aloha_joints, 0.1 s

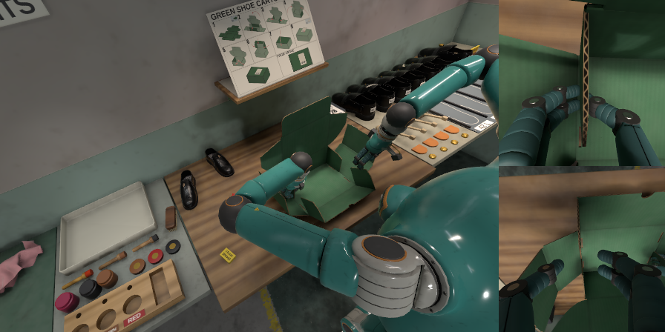R joints 103 69 -86 136 78 -74 2, 381 -147 154, 27 4 -96, -2 100 3, 46, tips 0 -33 145, 12 29 146, -12 30 147. L joints 82 48 -78 105 -119 74 -11, 499 100 31, 29 -3 -96, 0 -100 3, 0, tips 0 6 145, 12 -9 145, -12 -8 147. Torso joints 465. Base. Camera -28 460 824, 67 -26 -70, -48 -87 -14
[1.430, 0.833, -1.364, 1.826, -2.070, 1.286, -0.185, 0.00, 0.000, 0.006, 0.145, 0.012, -0.009, 0.145, -0.012, -0.008, 0.147, 1.795, 1.199, -1.496, 2.381, 1.363, -1.297, 0.030, 0.36, 0.000, -0.033, 0.145, 0.012, 0.029, 0.146, -0.012, 0.030, 0.147, 0.465, 0.000, 0.000, 0.000]

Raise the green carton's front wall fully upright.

[1.426, 0.829, -1.367, 1.809, -2.061, 1.281, -0.198, 0.00, 0.000, -0.008, 0.138, 0.012, -0.001, 0.143, -0.012, 0.008, 0.139, 1.753, 1.182, -1.519, 2.376, 1.303, -1.282, 0.034, 0.28, 0.000, -0.028, 0.145, 0.012, 0.025, 0.146, -0.012, 0.025, 0.147, 0.465, 0.000, 0.000, 0.000]
